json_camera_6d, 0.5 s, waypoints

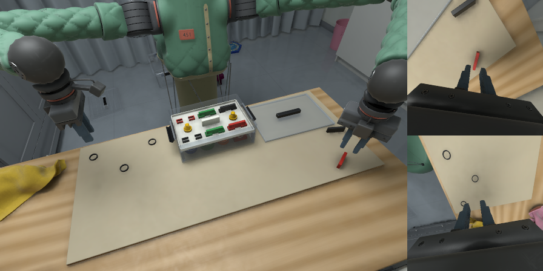R -303 -6 581, 7 67 74, 28 70 -66, 24. L 402 28 605, 7 66 75, 77 43 -46, 22. Camera 587, -8 -66 -74
{"right": {"position": [-0.303, -0.006, 0.581], "rotation": [0.958, -0.255, 0.132, 0.277, 0.702, -0.657], "gripper": 0.024}, "left": {"position": [0.402, 0.028, 0.605], "rotation": [0.630, -0.611, 0.479, 0.773, 0.435, -0.461], "gripper": 0.022}}

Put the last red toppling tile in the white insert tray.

{"right": {"position": [-0.303, -0.006, 0.581], "rotation": [0.958, -0.255, 0.132, 0.277, 0.702, -0.657], "gripper": 0.024}, "left": {"position": [0.408, 0.064, 0.645], "rotation": [0.629, -0.611, 0.480, 0.773, 0.430, -0.466], "gripper": 0.022}}
